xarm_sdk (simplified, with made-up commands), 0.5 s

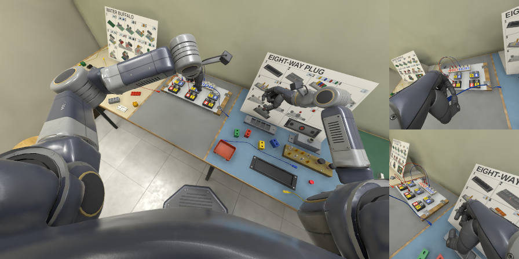R 539 -268 178, 0 50 -87, 100 0 0, 13, tips 17 27 107, 17 67 108, 6 43 75, -10 40 66, -21 39 60. L 527 25 267, 1 -14 -99, -99 -10 1, 0, tips 18 -37 106, 19 -52 108, 6 -45 62, -10 -43 56, -22 -42 51. Base. Camera 100 5 666, 49 5 -87, 9 -100 0
right.set_servo_cartesian([539.3, -268.3, 178.2, -180.0, -29.9, 90.3])
right.set_gripper_position(114)
right.move_thumb(17.2, 27.3, 106.7)
right.move_index(17.4, 66.9, 108.3)
right.move_middle(6.4, 43.4, 74.5)
right.move_ring(-9.9, 40.0, 66.4)
right.move_little(-20.7, 39.2, 59.7)
left.set_servo_cartesian([526.8, 24.7, 266.7, 179.5, -8.0, -84.0])
left.set_gripper_position(0)
left.move_thumb(18.0, -37.3, 106.2)
left.move_index(19.0, -52.4, 107.8)
left.move_middle(6.4, -44.9, 62.5)
left.move_ring(-10.3, -42.8, 55.7)
left.move_little(-21.9, -41.7, 51.3)
base.move(0.0, 0.0, 0.0)

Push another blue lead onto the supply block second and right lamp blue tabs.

right.set_servo_cartesian([539.7, -268.4, 144.5, -180.0, -29.9, 90.3])
right.move_thumb(17.9, 27.1, 106.1)
right.move_index(17.3, 66.5, 108.4)
right.move_middle(6.6, 43.5, 74.9)
right.move_ring(-10.0, 39.5, 65.9)
right.move_little(-20.4, 39.3, 59.7)
left.set_servo_cartesian([534.7, -20.2, 351.5, 179.9, -9.7, -88.3])
left.move_thumb(18.6, -41.3, 104.7)
left.move_index(20.3, -46.5, 103.9)
left.move_middle(6.4, -45.0, 62.4)
left.move_ring(-10.7, -42.4, 55.9)
left.move_little(-21.5, -41.6, 51.4)
base.move(0.0, 0.1, 0.0)
